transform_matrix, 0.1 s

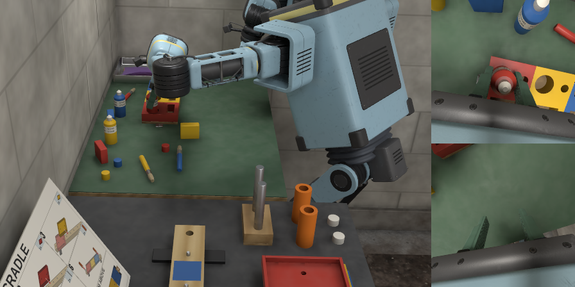R 293 143 141, 21 15 -97, 57 -82 0, 54. L 443 408 66, 22 22 -95, 68 -73 -1, 36. Base. Camera -846 1510 898, 58 -64 -50, -73 -68 3
right matrix: 0.795 0.569 0.211 0.293 0.550 -0.822 0.148 0.143 0.258 -0.002 -0.966 0.141; gripper: 0.054
left matrix: 0.695 0.684 0.221 0.443 0.649 -0.730 0.217 0.408 0.310 -0.007 -0.951 0.066; gripper: 0.036
base: 0.000 0.000 0.000

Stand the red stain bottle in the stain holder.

left matrix: 0.696 0.683 0.220 0.443 0.648 -0.730 0.218 0.408 0.310 -0.009 -0.951 0.061; gripper: 0.031
